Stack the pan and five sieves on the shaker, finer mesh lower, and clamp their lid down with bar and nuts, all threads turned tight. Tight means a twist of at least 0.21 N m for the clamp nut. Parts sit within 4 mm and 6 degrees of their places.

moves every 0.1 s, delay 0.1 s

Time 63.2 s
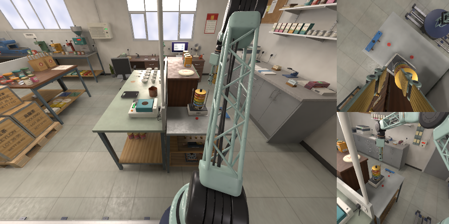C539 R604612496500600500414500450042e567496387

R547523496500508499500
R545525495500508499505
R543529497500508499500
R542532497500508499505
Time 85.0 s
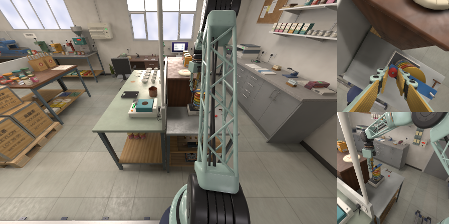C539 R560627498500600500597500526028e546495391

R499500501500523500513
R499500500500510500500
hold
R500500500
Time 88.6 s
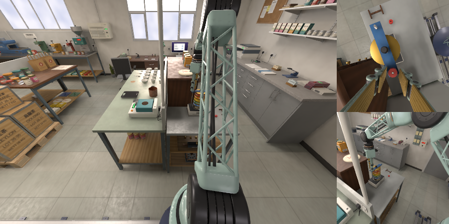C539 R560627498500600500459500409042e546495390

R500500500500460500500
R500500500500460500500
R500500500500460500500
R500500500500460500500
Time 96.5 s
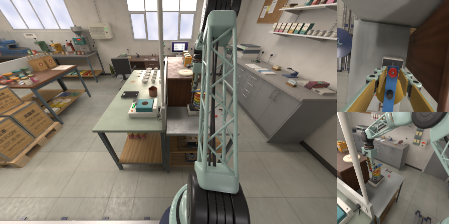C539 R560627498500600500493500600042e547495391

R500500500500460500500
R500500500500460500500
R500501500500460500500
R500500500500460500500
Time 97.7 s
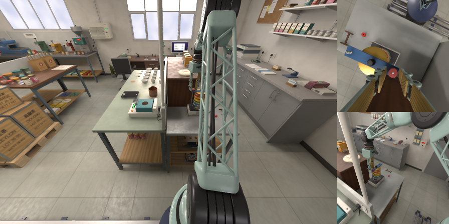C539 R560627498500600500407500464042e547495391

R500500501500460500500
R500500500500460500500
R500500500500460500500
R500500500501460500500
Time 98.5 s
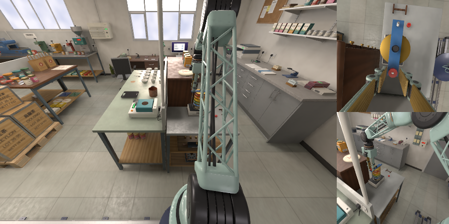C539 R560627498500600500504500400042e546495391

R500500500500459500500
R500501500500459500500
R500500500500460500500
R500500500500461500500
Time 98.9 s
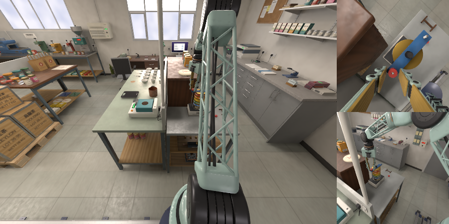C539 R560627498500600500562500422042e546495391

R500500500500464500500
R500500500500470500500
R500500500500483500500
hold
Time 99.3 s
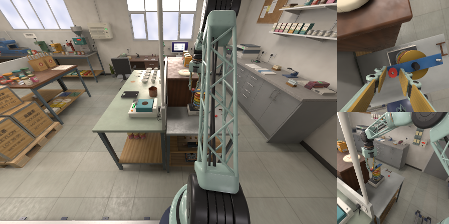C539 R560627498500600500594500466042e546495391

R500500500500500500500
R500500500500500500460
R500500500500500500460
R500500500500501500460
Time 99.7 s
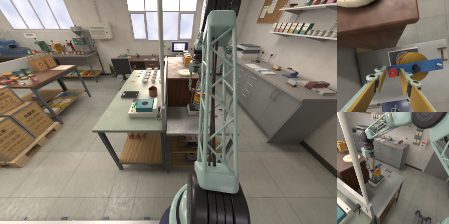C539 R560627498500600500596500470039e546495391

R500500500500501500466
hold
hold
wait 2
R500500500500513500500
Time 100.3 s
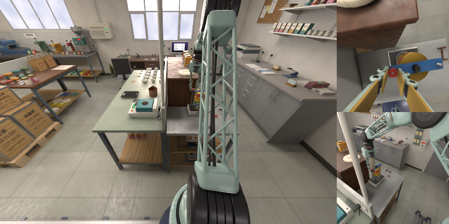C539 R560627498500600500595500470029e546495391

R500500500500526500500
R500500500500534500500
R500500500500539500500
R500500500500540500500
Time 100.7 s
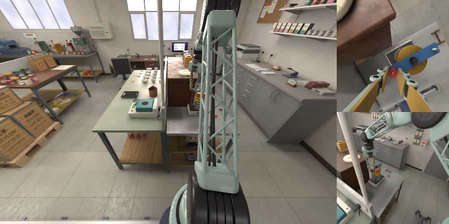C539 R560627498500600500569500428029e546495391

R500500500500540500500
R500500500500540500500
R500500500500540500500
R500500500500540500500
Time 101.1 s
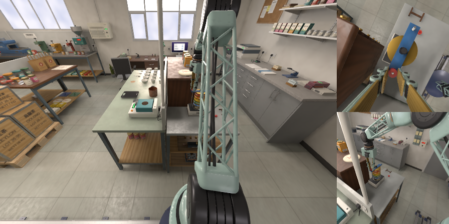C539 R560627498500600500514500401029e546495391

R500500500500540500500
R500500500500540500500
R500500500500540500500
R500500500500541500500
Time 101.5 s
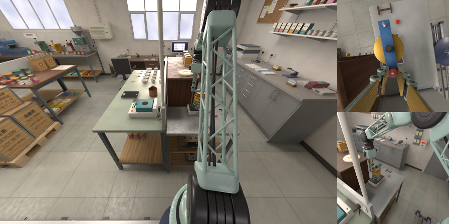C539 R560628498500600500454500411029e546495391

R500500500500541500500
R500500500500540500500
R500500500500540500500
R500500500500540500500
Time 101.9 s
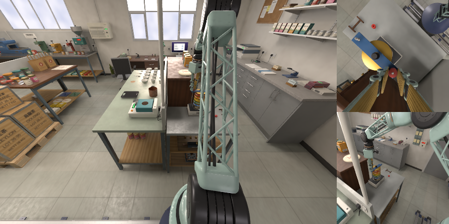C539 R560628498500600500411500455029e547495391

R500500500500540500500
R500500500500540500500
R500500500500540500500
R500500500500540500500
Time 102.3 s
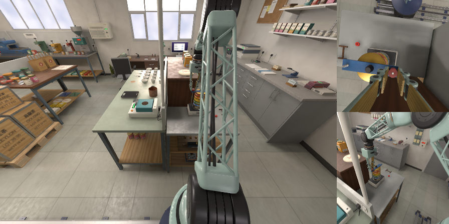C539 R560628498500600500401500515029e547495391

R500500500500541500500
R500500500500541500500
R500500500500540500500
R500500500500540500500
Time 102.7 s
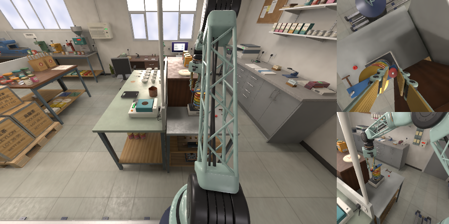C539 R560628498500600500424500565029e547495391

R500500500500540500500
R500500500500540500500
R500500500500540500500
R500500500500540500500
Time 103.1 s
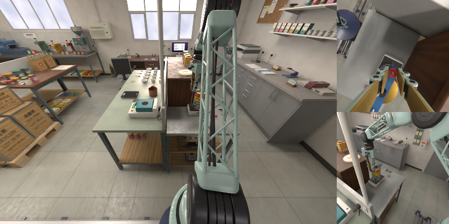C539 R560628498500600500484500599029e547495390

R500500500500540500500
R500500500500540500500
R500500500500541500500
R500500500500541500500
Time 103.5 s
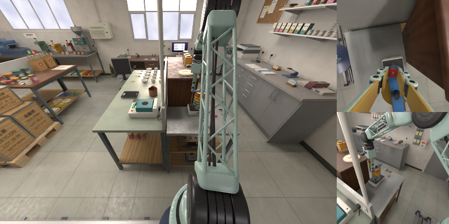C539 R560628498500600500545500590029e546495390

R500500500500540500500
R500500500500540500500
R500500500500540500500
R500500500500539500500
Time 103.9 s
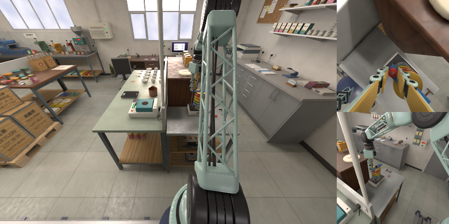C539 R560628498500600500585500553029e546495390

R500500500500536500500
R500500500500530500500
R500500500500517500500
R500500500500506500500
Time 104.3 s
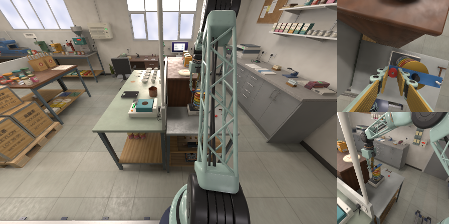C539 R560628498500600500600500506029e546495391

hold
hold
R500500500500500500513
hold
hold
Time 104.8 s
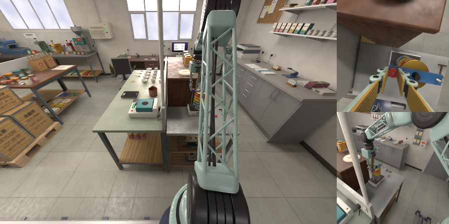C539 R560628498500600500600500504029e546495391

hold
hold
hold
R500498500
R501488500500499500500
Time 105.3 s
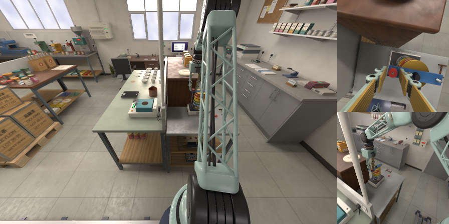C539 R560628498500600500600500504042e546495391

R504478499500497500500
R513471495500491500500
R522470493500485501500
R532478490499482501500
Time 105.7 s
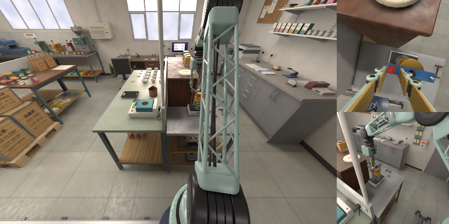C539 R564618497501600501599499514042e549491386

R539489488499482500500
R542499487499482500500
R542503486500482500500
R542508487500482499500
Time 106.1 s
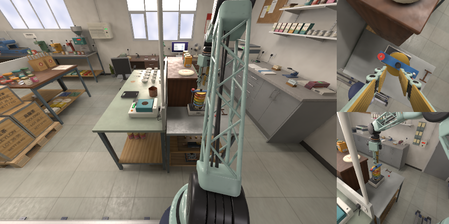C539 R581613491499600500591500541042e558489382

R541512487499482499504
R540515488499482499500
R539518488500481499506
R536521488500481499500
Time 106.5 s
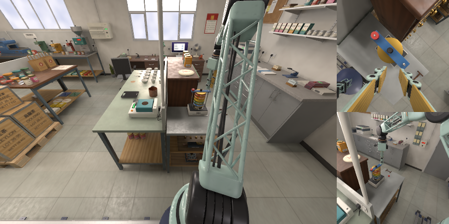C539 R599619486499600500576501565048e567490381

R534525489500482499500
R531531491500482499500
R528534491500482499504
R524536492500482499500
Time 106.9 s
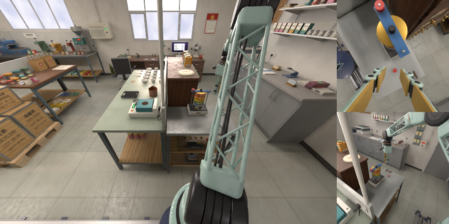C539 R614631481499600500554501584051e576495383

R520538493500482499500
R517540494501482499500
R514541496501482499500
R512542496501482499500
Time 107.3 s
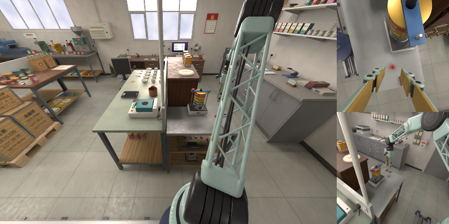C539 R622649478499600500528501596052e583503387

R510542497501482499500
R508543497500482499500
R505544499500482499500
R503543499501482499500
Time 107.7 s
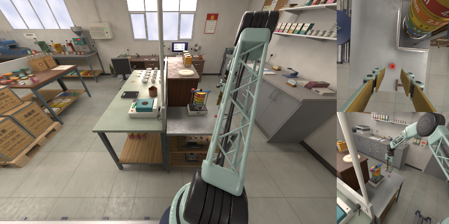C539 R626665477499600499503501600052e587510391

R502539499501484499500
R501531500501488499500
R501523500501493500500
R500510499501497500500
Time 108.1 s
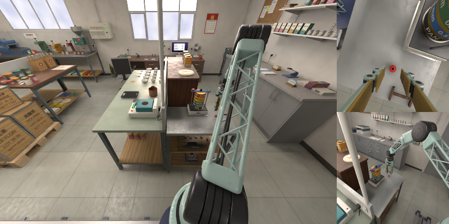C540 R627684476500600499478501597052e590521397

R500503500
hold
hold
R500507500
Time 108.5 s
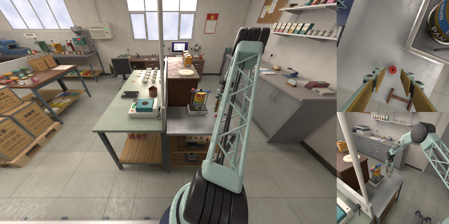C539 R627685476500600500476500597052e591521398

R500513500
R500518500
R500516500
R500514500
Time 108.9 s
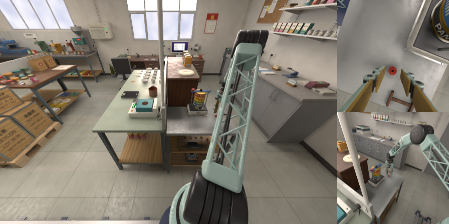C539 R627690476500600500476500597052e591524399

R500511500
hold
hold
hold
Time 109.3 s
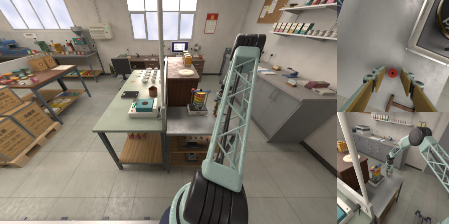C539 R627695476500600500476500597052e592527400

R500500500500500500460
R500500500500500500460
R500500500500500500460
R500500500500500500460
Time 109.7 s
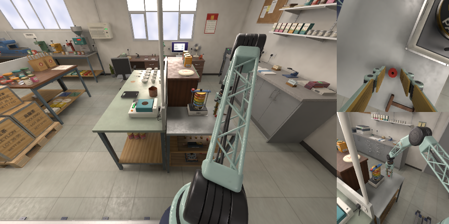C539 R627695476500600500476500597044e592527400

R500500500500500500462
hold
hold
hold
R500489500
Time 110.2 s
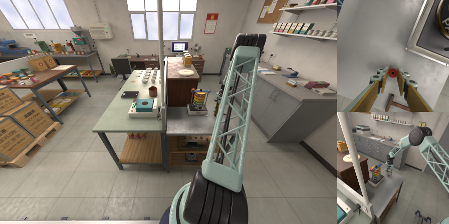C539 R627695476500600500476500597028e592527400

R499478501500498500500
R498471501500492500500
R498472501499486500500
R497469502499484500500
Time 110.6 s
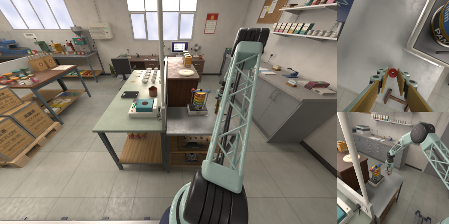C539 R627685477500600501468499595028e590522398

R496467503499483500500
R494467504499482500500
R494467505499481500500
R494466506500482500500
